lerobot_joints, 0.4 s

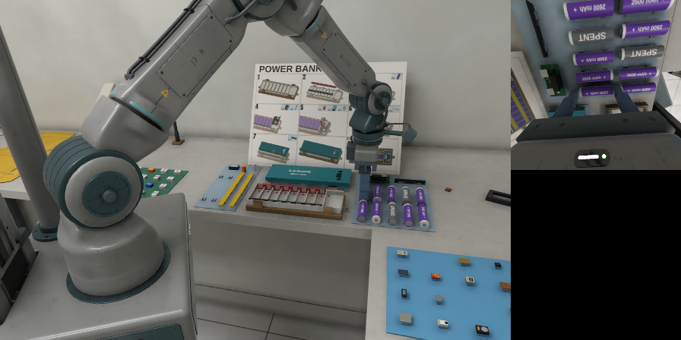R joints -28 48 -9 90 10 43 42, 590 213 25, 0 0 -100, -46 -89 0, 69. Torso joints 525. Base. Camera 221 -529 501, 13 88 -46, 98 -19 -8
{"j1.pos": -28.1, "j2.pos": 48.0, "j3.pos": -9.2, "j4.pos": 89.8, "j5.pos": 10.2, "j6.pos": 43.1, "j7.pos": 41.9, "grip.pos": 62, "t1.pos": 525.4, "forward.pos": 0.0, "left.pos": 0.0, "turn_left.pos": 0.0}

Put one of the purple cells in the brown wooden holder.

{"j1.pos": -28.2, "j2.pos": 47.7, "j3.pos": -9.4, "j4.pos": 89.8, "j5.pos": 10.3, "j6.pos": 43.4, "j7.pos": 42.4, "grip.pos": 50, "t1.pos": 525.4, "forward.pos": 0.0, "left.pos": 0.0, "turn_left.pos": 0.0}
